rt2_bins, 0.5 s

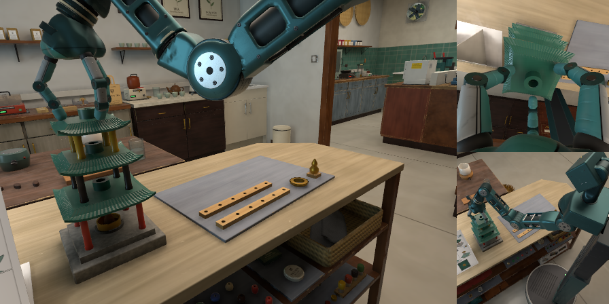R 614 72 292, 0 0 -100, -72 -70 0, 77, tips 0 -43 153, 42 24 152, -42 24 152. Base. Camera 164 429 360, 40 -87 -30, -91 -40 -4

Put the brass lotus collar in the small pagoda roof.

0 126 124 152 128 128 126 130 128 128 128 127 127 129 129 127 129 128 128 128
